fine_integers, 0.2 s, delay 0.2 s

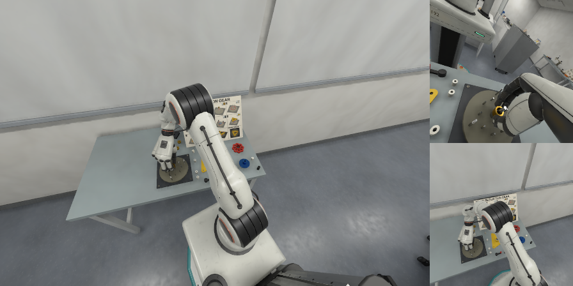R 520 137 62, -2 3 -100, -76 65 4, 19, tips 21 46 176, 34 87 178, 9 86 178, -15 61 80, -31 60 73. Camera 10 121 804, 56 -30 -77, -47 -88 0
52047,13675,6227,13161,-28418,-542,1893,2141,4637,17649,3360,8686,17796,925,8634,17778,-1476,6099,7962,-3135,5962,7250

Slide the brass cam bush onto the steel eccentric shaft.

52074,13707,5897,13174,-28448,-519,436,2235,5597,17406,3270,8178,17663,866,8223,17630,-1466,6073,7967,-3069,5952,7248
